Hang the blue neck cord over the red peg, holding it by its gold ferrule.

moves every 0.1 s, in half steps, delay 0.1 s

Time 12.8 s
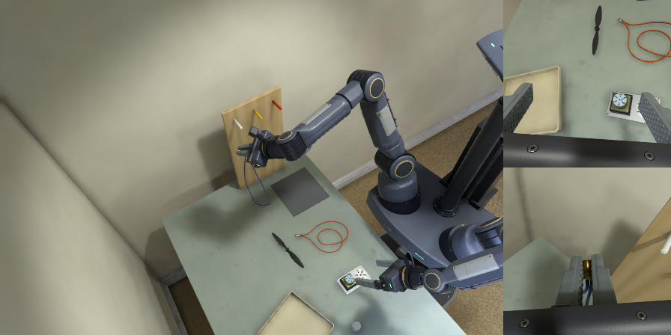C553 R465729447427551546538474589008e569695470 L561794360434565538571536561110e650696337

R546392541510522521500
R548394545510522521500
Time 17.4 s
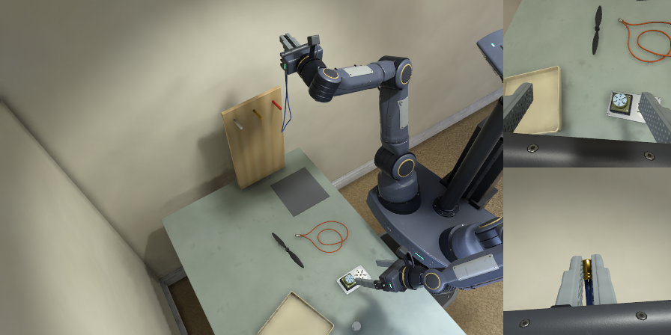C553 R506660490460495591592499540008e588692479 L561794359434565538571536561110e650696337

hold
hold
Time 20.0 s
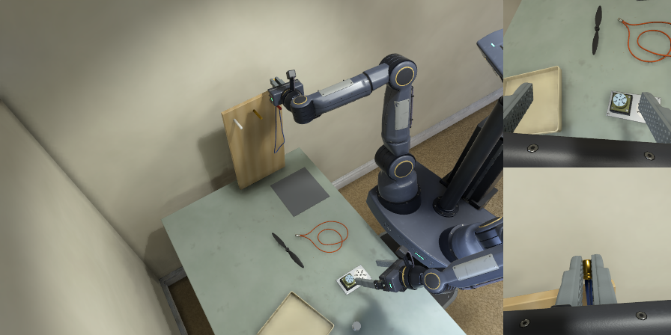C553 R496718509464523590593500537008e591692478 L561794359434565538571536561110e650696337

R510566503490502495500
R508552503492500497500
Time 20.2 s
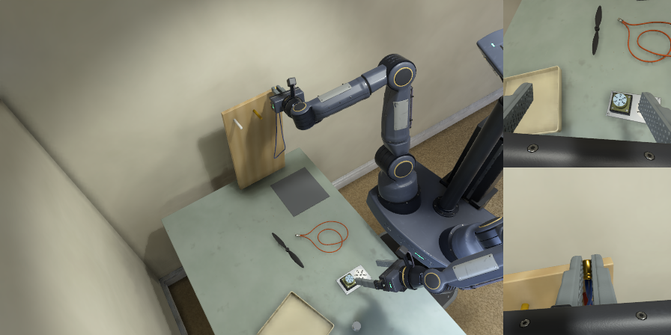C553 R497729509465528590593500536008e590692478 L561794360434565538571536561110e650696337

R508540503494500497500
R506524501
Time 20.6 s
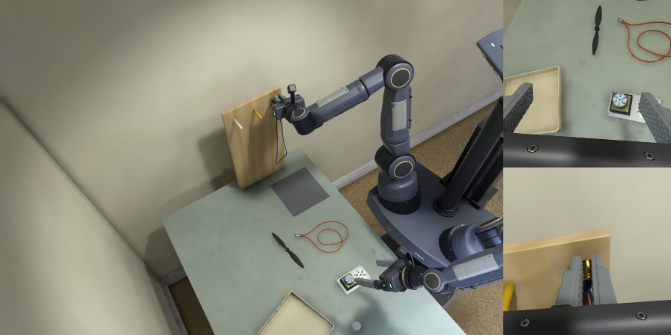C553 R497737510465531589593499537008e589692477 L561794360434565538571536561110e650696337

hold
hold
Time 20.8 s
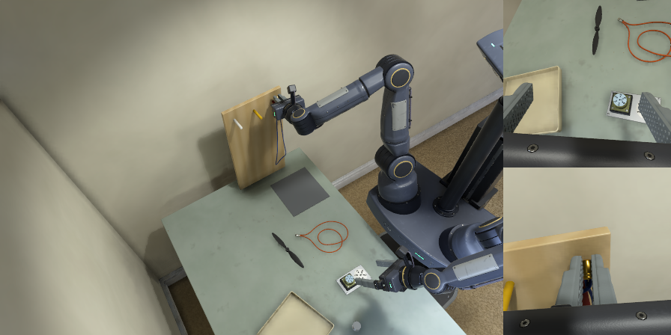C553 R497737510465531588593500537008e589692477 L561794359434565538571536561110e650696337

hold
hold
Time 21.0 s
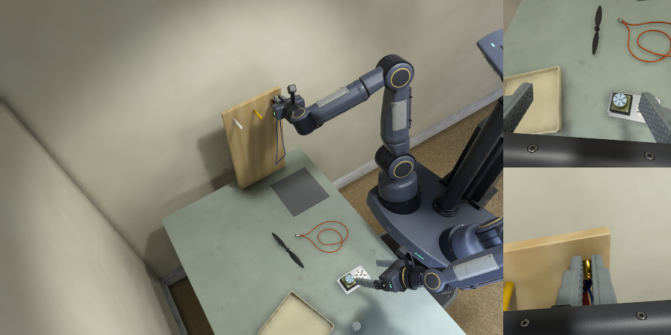C553 R497737510465531588593500537008e589692477 L561794360434565538571536561110e650696337

hold
hold
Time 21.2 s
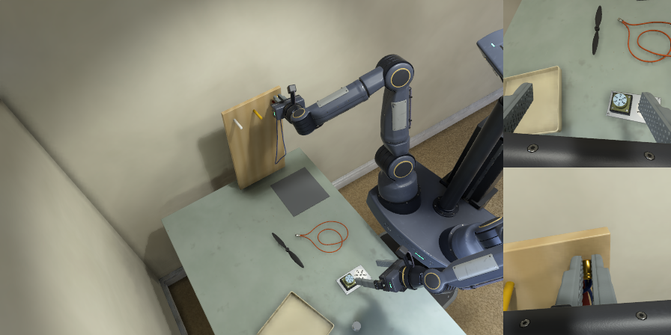C553 R497737510465531588593500537008e589692477 L561794360434565538571536561110e650696337

hold
hold
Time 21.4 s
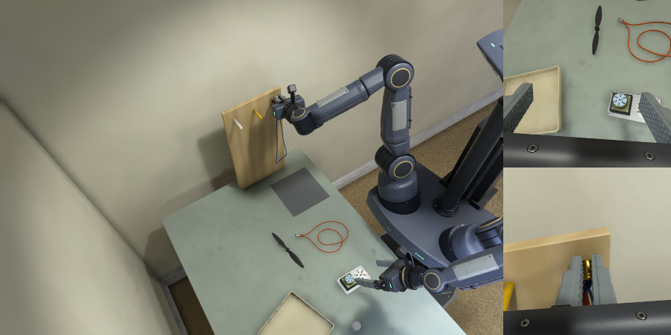C553 R497737510465531588593500537008e589692477 L561794359434565538571536561110e650696337

hold
R504498500500500500528
hold
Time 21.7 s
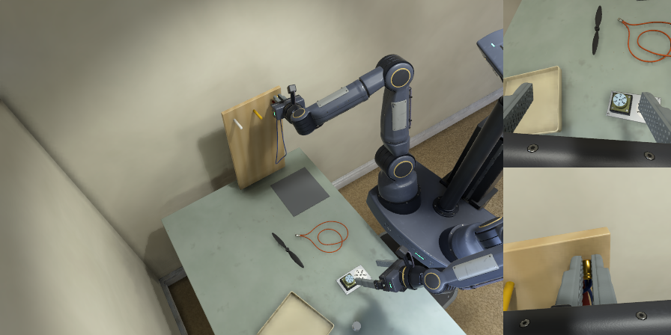C553 R497737510465531588593500537008e589692477 L561794359434565538571536561110e650696337

hold
hold
hold
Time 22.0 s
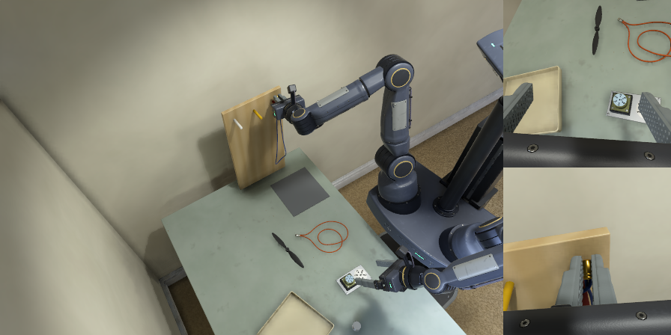C553 R497737510465531588593500537008e589692477 L561794359434565538571536561110e650696337

hold
hold
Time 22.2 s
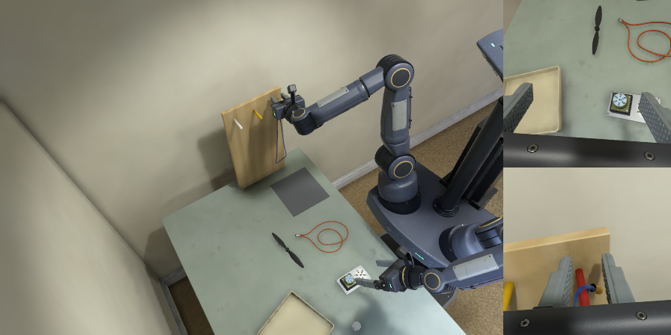C553 R497737510465531588593500537036e589692477 L561794359434565538571536561110e650696337

hold
R505496494
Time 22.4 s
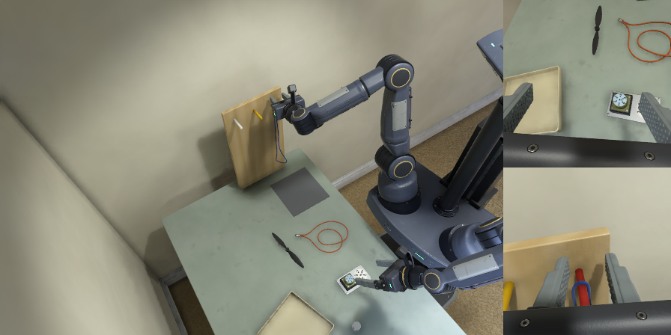C553 R497737510465531588593500537036e589692477 L561794359434565538571536561110e650696337

R512490481
R520482462500500500507
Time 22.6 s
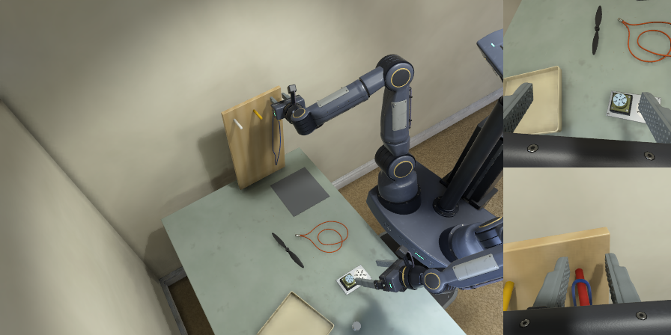C553 R497736509465531588593500537036e589692477 L561794360434565538571536561110e650696337

R530474443
R535470431500500500512
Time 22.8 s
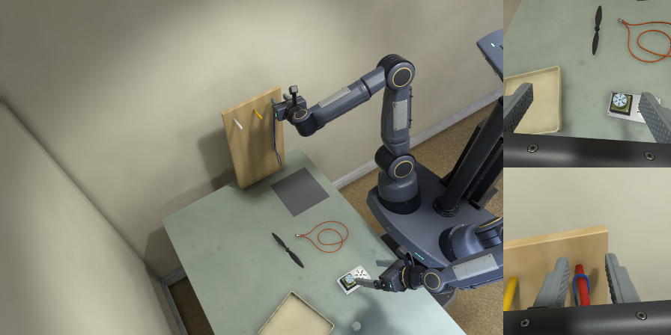C553 R500734504465531588593500537036e591692478 L561794360434565538571536561110e650696337

R535468431
R530472439500502500505
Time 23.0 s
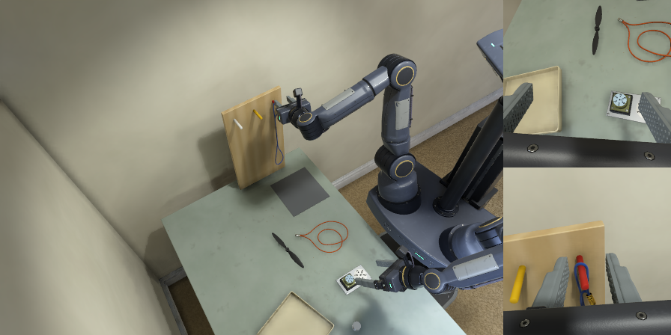C553 R502732498465531588593500537045e591692479 L561794359434565538571536561110e650696337

R523478454
R515486471
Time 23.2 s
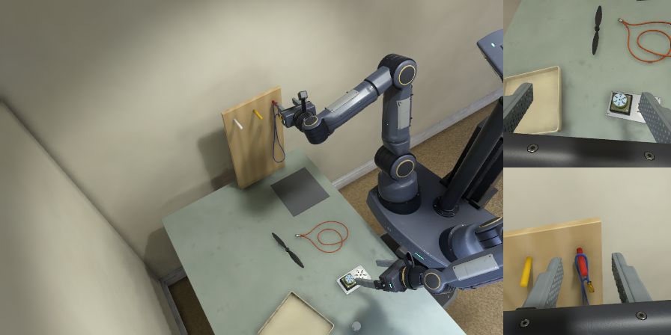C553 R505729492465531588593500537050e591692479 L561794359434565538571536561110e650696337

R509492487
hold
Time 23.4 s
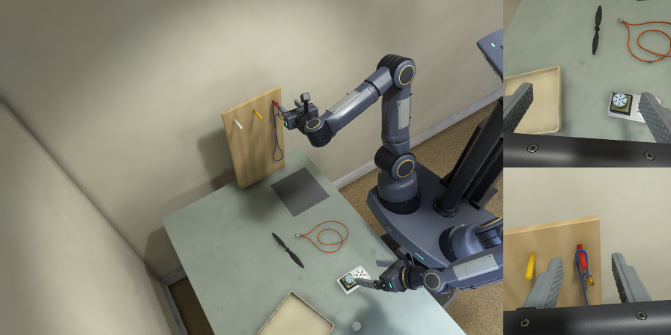C553 R507727488466531589593500536050e590692479 L561794359434565538571536561110e650696337

hold
hold
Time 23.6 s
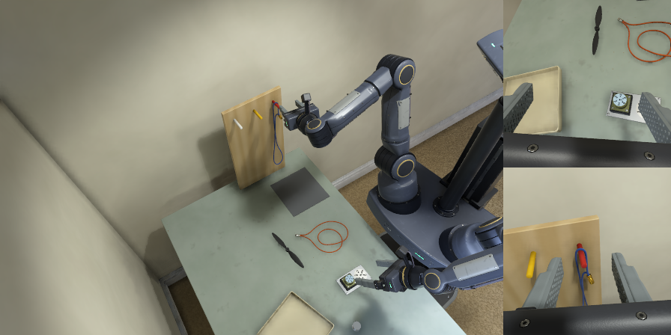C553 R507727488466531589593499536050e590692479 L561794359434565538571536561110e650696337

hold
hold
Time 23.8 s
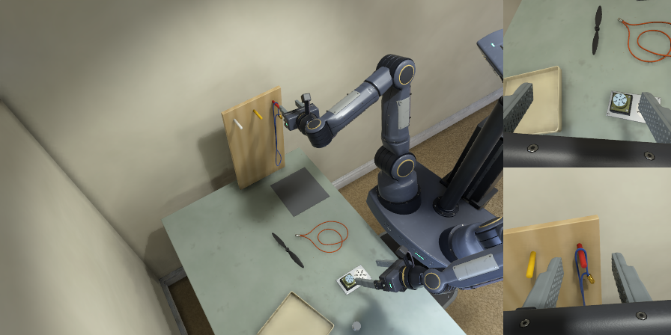C553 R507727488466531589593499536050e590692479 L561794359434565538571536561110e650696337

hold
hold
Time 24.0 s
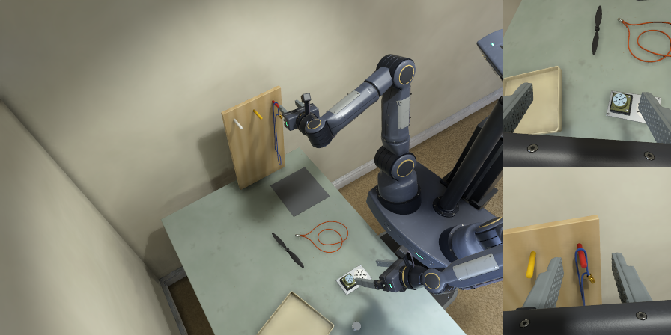C553 R507727488466531589593499536050e590692479 L561794359434565538571536561110e650696337

hold
hold
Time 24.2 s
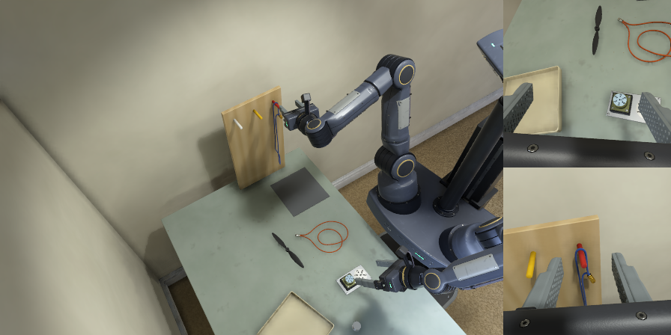C553 R507727488466531589593499536050e590692479 L561794359434565538571536561110e650696337

hold
hold
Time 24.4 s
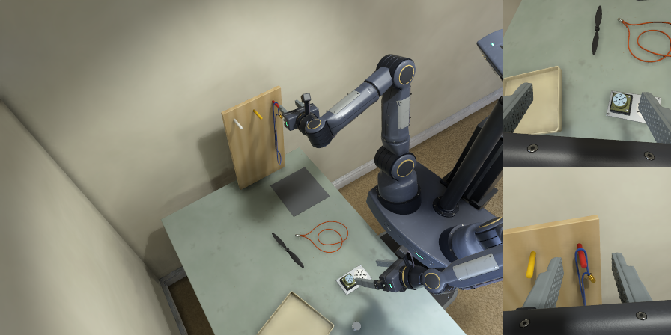C553 R507727488466531589593499536050e590692479 L561794359434565538571536561110e650696337

hold
hold
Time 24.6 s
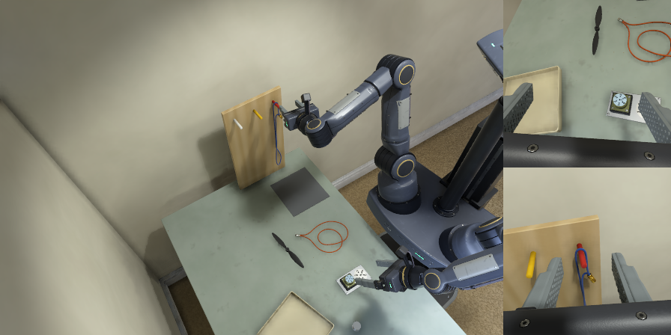C553 R507727488466531589593499536050e590692479 L561794359434565538571536561110e650696337

hold
hold
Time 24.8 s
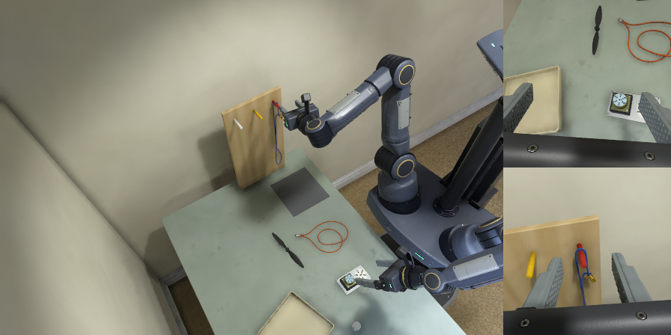C553 R507727488466531589593499536050e590692479 L561794359434565538571536561110e650696337

hold
hold
